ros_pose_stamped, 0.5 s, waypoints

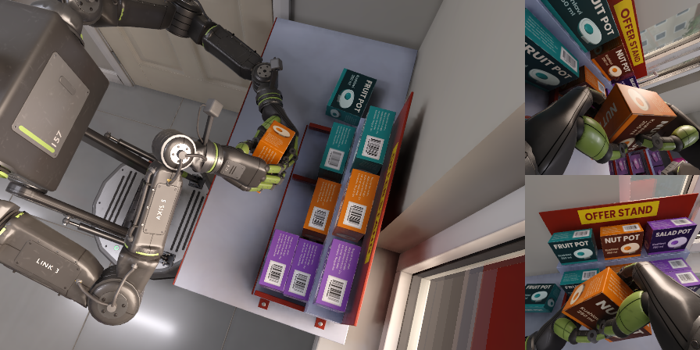R 500 77 216, 21 61 -76, 93 -37 -5, 59, tips 15 10 125, 21 84 126, 4 84 125, -12 83 121, -27 85 109. L 495 91 174, -14 -97 18, -97 18 19, 50, tips 15 -12 124, 21 -77 125, 4 -77 125, -13 -77 122, -27 -77 109. Base. Camera 634 -223 1030, -15 30 -94, 95 31 -6
right_pose: {position: {x: 0.4997, y: 0.0770, z: 0.2157}, orientation: {x: -0.783, y: -0.519, z: -0.272, w: 0.210}}
right_gripper: {position: 0.0590}
right_thumb: {thumb_x: 0.0148, thumb_y: 0.0097, thumb_z: 0.1245}
right_index: {index_x: 0.0209, index_y: 0.0839, index_z: 0.1257}
right_middle: {middle_x: 0.0041, middle_y: 0.0835, middle_z: 0.1252}
right_ring: {ring_x: -0.0124, ring_y: 0.0834, ring_z: 0.1214}
right_little: {little_x: -0.0273, little_y: 0.0849, little_z: 0.1092}
left_pose: {position: {x: 0.4955, y: 0.0913, z: 0.1742}, orientation: {x: 0.463, y: -0.439, z: 0.444, w: 0.629}}
left_gripper: {position: 0.0504}
left_thumb: {thumb_x: 0.0147, thumb_y: -0.0116, thumb_z: 0.1243}
left_index: {index_x: 0.0211, index_y: -0.0770, index_z: 0.1254}
left_middle: {middle_x: 0.0044, middle_y: -0.0770, middle_z: 0.1251}
left_ring: {ring_x: -0.0127, ring_y: -0.0771, ring_z: 0.1215}
left_little: {little_x: -0.0273, little_y: -0.0771, little_z: 0.1090}
base: {forward: 0.0000, left: 0.0000, turn_left: 0.000}

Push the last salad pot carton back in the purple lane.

right_pose: {position: {x: 0.5000, y: 0.0790, z: 0.2141}, orientation: {x: -0.783, y: -0.520, z: -0.271, w: 0.206}}
right_gripper: {position: 0.0394}
right_thumb: {thumb_x: 0.0158, thumb_y: 0.0243, thumb_z: 0.1235}
right_index: {index_x: 0.0209, index_y: 0.0778, index_z: 0.1258}
right_middle: {middle_x: 0.0041, middle_y: 0.0817, middle_z: 0.1254}
right_ring: {ring_x: -0.0124, ring_y: 0.0789, ring_z: 0.1213}
right_little: {little_x: -0.0275, little_y: 0.0816, little_z: 0.1088}
left_pose: {position: {x: 0.4952, y: 0.0906, z: 0.1746}, orientation: {x: 0.466, y: -0.440, z: 0.443, w: 0.627}}
left_gripper: {position: 0.0356}
left_thumb: {thumb_x: 0.0165, thumb_y: -0.0274, thumb_z: 0.1223}
left_index: {index_x: 0.0210, index_y: -0.0686, index_z: 0.1243}
left_middle: {middle_x: 0.0039, middle_y: -0.0716, middle_z: 0.1241}
left_ring: {ring_x: -0.0126, ring_y: -0.0742, ring_z: 0.1208}
left_little: {little_x: -0.0272, little_y: -0.0770, little_z: 0.1091}
base: {forward: 0.0001, left: 0.0004, turn_left: 0.001}
